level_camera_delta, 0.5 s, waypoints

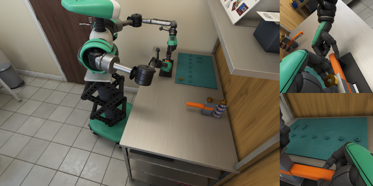R 226 726 1032, 15 69 71, 98 1 -22, 10, tips 15 29 124, 16 62 125, 6 45 63, -10 43 56, -22 41 51. L 245 651 1127, 0 100 -2, 13 2 99, 18, tips 19 -27 124, 27 -61 126, 7 -59 124, -10 -42 57, -22 -41 51. Base. Camera 815, -1 71 70, 100 1 0

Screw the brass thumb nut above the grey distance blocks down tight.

R500500500500500500490t502518495i503483494m500500500r500500500l501499501 L500500500500514500485t495469488i494521491m499511495r500500500l500500500 B500500500
